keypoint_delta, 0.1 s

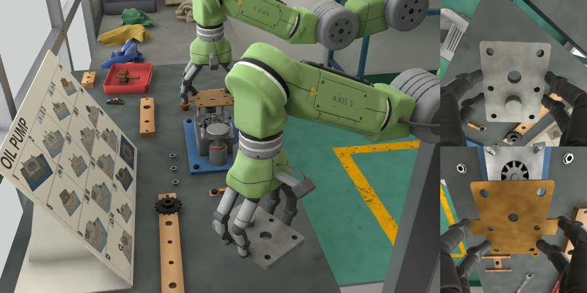R -28 493 1004, -1 99 11, -99 1 -13, 114, tips 18 -65 147, 18 65 147, -18 41 147, -18 -41 147. L 51 498 537, 0 100 0, -74 0 -67, 78, tips 19 47 147, 18 -46 147, -18 -46 147, -18 47 147. Base. Camera 606, -1 54 84, 100 2 0

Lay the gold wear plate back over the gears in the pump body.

R499501475485500496515499499t500521502i500469502m500482498r500517498 L500499500512500510490500490t500475497i500537492m500542490r500455490 B500500500
